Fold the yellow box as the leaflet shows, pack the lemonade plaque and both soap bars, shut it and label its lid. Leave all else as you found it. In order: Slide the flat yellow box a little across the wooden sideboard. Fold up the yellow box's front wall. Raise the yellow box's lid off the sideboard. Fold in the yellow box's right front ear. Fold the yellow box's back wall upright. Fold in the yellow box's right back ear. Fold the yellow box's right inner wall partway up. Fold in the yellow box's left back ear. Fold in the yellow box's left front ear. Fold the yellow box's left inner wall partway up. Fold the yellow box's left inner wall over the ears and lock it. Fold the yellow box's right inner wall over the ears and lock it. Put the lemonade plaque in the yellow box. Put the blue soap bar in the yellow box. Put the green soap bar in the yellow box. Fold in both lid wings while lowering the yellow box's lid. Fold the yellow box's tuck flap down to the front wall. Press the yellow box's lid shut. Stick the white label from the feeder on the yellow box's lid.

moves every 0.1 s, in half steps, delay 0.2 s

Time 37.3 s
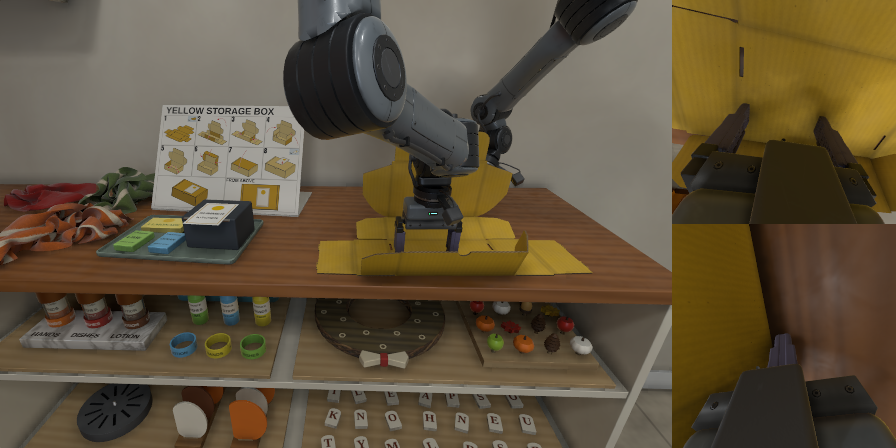C525 R579591453459579455502550587000e621480433 L546595411500600504600500498094e504506342

R491474482501498498500
R489476477500498496500
R484476473500498496500
R483480470500496496500
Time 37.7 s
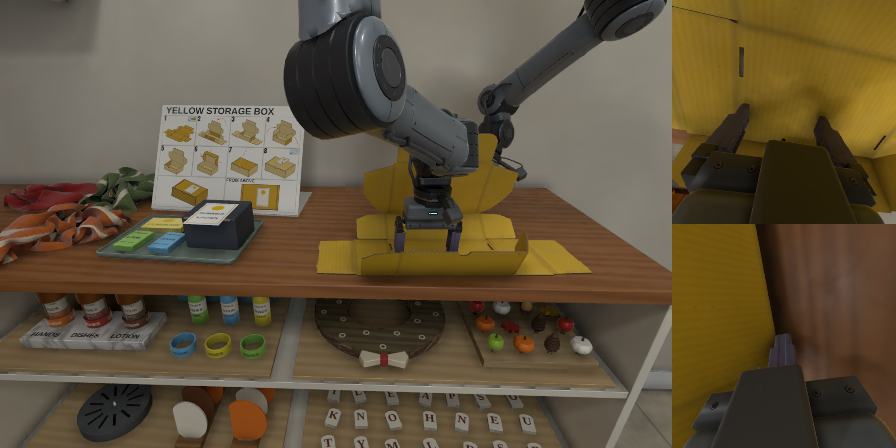C525 R578586450461580455502549587000e632479434 L546595411500600504600500498094e504506342

R481482466503496495500
R475486464505496494500
R473490463505496494500
R472494460505496494500 L500520500504500500500
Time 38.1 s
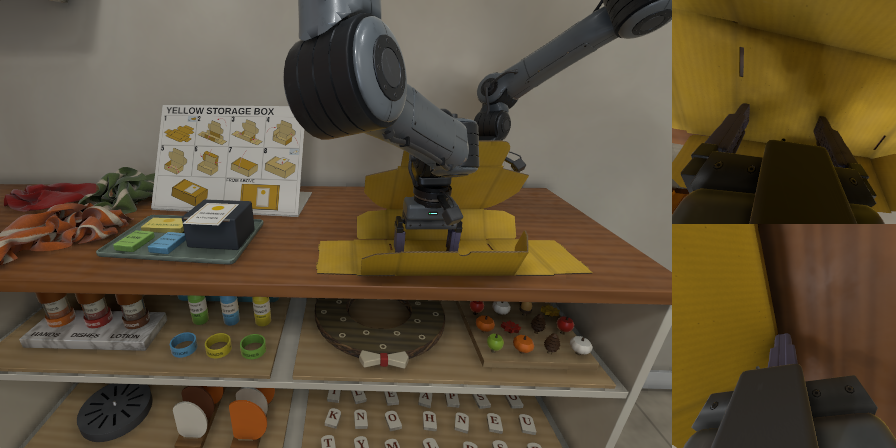C525 R574582445466583457502547588000e639478433 L546595411500600504600500498094e504506342

R471498458506496492500 L499520502509500500500
R471502458508496493500e498518486 L499518502515500501500
R472506460507496494500e494522484 L499518502520500501500
R473510463506498496500 L499518502524500500500
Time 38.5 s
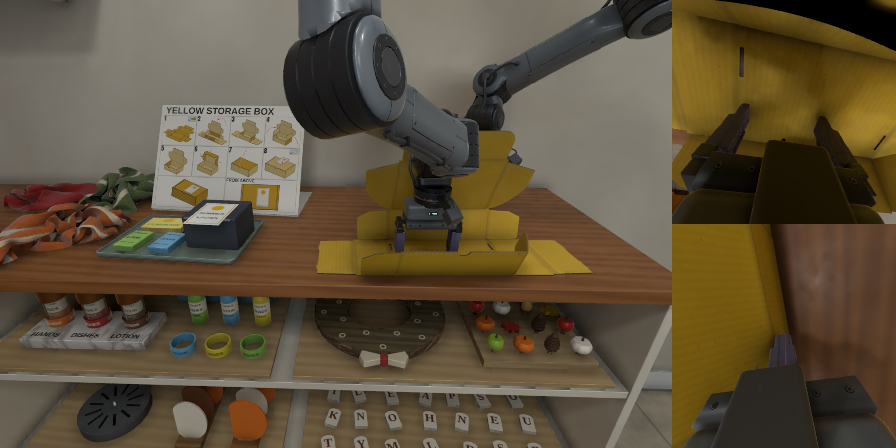C525 R570580438473588461501541591000e640480431 L546595411500600507600500498094e503505340

R474512466506500496500 L501516503529500500500
R479514466506500496500 L501516503529500500500
R482516467506498496500 L501518503527500499500
R485516471508498497500 L500518504524500500500
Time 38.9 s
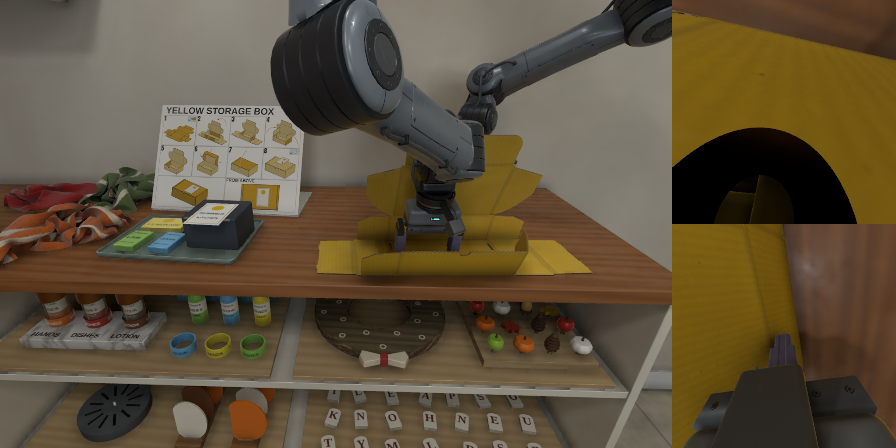C525 R565582433478592467502534594000e639482429 L546595411500597524600500499094e501502334

R487516476507500499500 L500518504520500501500
R490516480505500498500 L500518504518500500500
R490514484504500497500 L500518504515500501500
R491514487503500499500 L500518504513500500500
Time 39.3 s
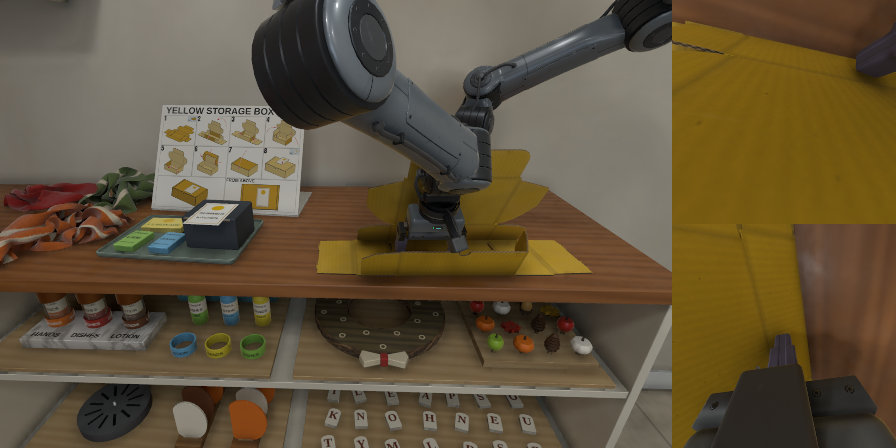C525 R563584428481594473501528596000e638484427 L546594411501592539600500499094e498500331

R493512486502500501500 L500518504511500501500
R494510488
hold
hold
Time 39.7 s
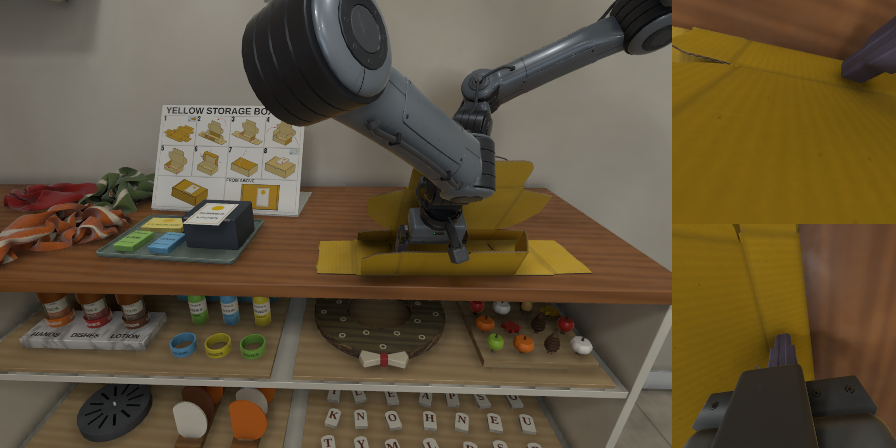C525 R562586427483595475501525597000e637485427 L546594411501589546600500499094e497500330

hold
hold
hold
hold
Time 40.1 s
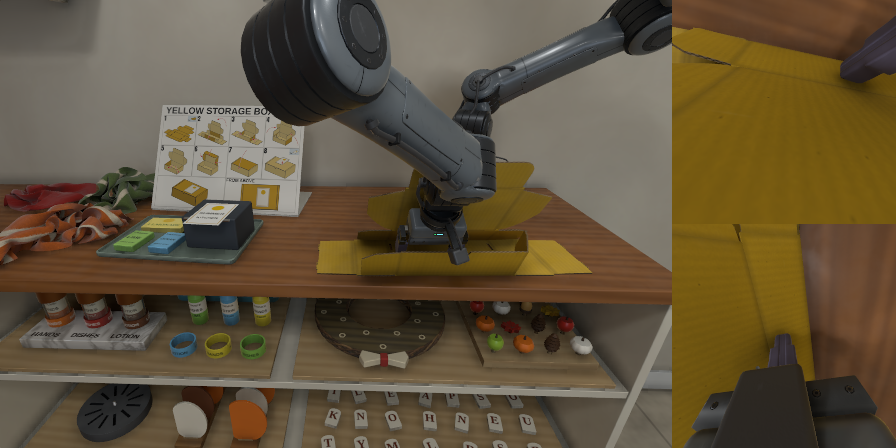C525 R562586427483595475501525597000e637485427 L546594411501589546600500499094e497500330

R494510488499500502500
R495514487
R498516486
R500516487
